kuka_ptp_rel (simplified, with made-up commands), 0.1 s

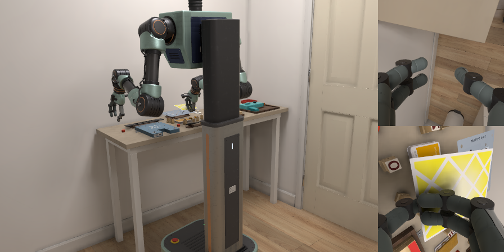R joints -22 0 121 -11 -61 17, 442 -278 105, 62 -17 -77, 74 -20 64, 0, tips 0 -22 139, 12 -15 124, -12 -15 124. L joints -16 14 131 11 -93 9, 400 270 152, 37 0 -93, -93 0 -37, 34, tips 0 26 146, 12 -25 147, -12 -25 147. Torso joints 824. Base. Camera -1144 1122 539, 72 -64 -26, -67 -74 -3

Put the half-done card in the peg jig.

R: PTP_REL {A1 0.04, A2 0.20, A3 -0.07, A4 0.15, A5 -0.01, A6 0.13}
L: PTP_REL {A1 0.08, A2 -0.31, A3 -0.01, A4 -0.26, A5 -0.12, A6 -0.21}
L: GRIP(34.1)
SET_base({forward -11.4, left 26.7, turn_left 1.30})
